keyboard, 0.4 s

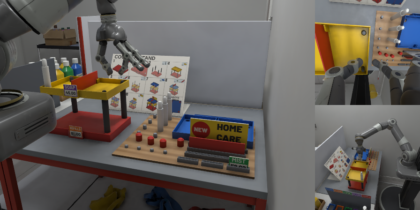R -169 221 1066, 6 100 -2, 94 -7 -32, 25, tips 0 -25 176, 30 123 158, 0 23 178, -30 122 159. Base. Camera 491, 0 33 94, 100 1 0

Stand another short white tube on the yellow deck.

> d86 f34 s4
